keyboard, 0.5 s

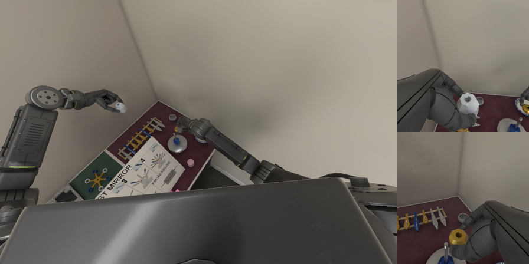R -107 595 348, -55 83 -7, -16 -2 99, 15, tips 13 19 105, 13 58 105, 6 37 55, -8 35 48, -18 35 44. L -328 429 358, 57 82 -5, -9 0 -100, 17, tips 12 -18 104, 12 -59 105, 6 -38 52, -9 -36 47, -18 -35 42. Base. Head -5 61. Camera 782, 0 88 48, 100 0 0

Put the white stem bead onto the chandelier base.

R> a15 f18 s3 i3 x14 L> x16
